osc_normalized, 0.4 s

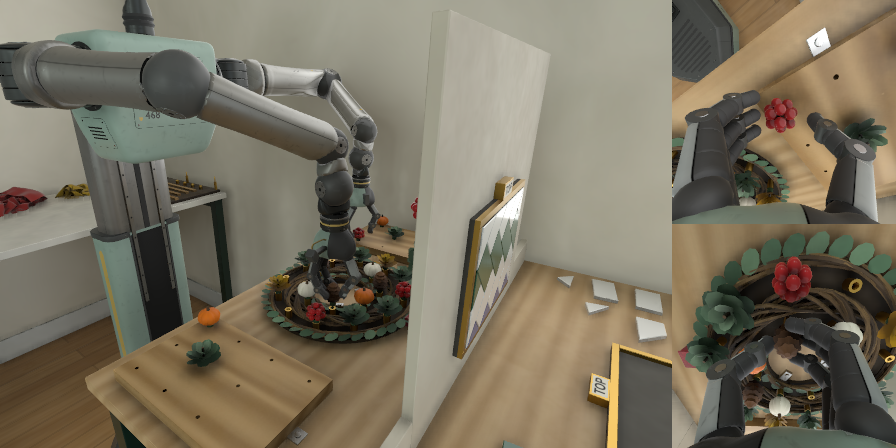R 564 32 52, 0 0 -100, -100 -9 0, 29, tips 0 -20 144, 23 10 143, 0 27 147, -23 11 144. L 418 421 35, 1 -1 -100, 64 77 0, 55, tips 0 37 145, 23 -35 147, 0 -36 147, -23 -35 146. Base. Camera 946 -581 470, -49 80 -34, 85 53 0

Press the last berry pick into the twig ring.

[0.001, 0.000, -0.014, 0.000, 0.000, 0.000, 0.78, 0.000, -0.014, 0.006, 0.000, 0.010, 0.010, 0.000, 0.008, 0.003, 0.000, 0.012, 0.000, -0.001, 0.001, -0.003, 0.000, 0.000, 0.000, 0.14, 0.000, 0.000, 0.000, 0.000, 0.000, 0.000, 0.000, 0.000, 0.000, 0.000, 0.000, 0.000, 0.000, 0.000, 0.000]
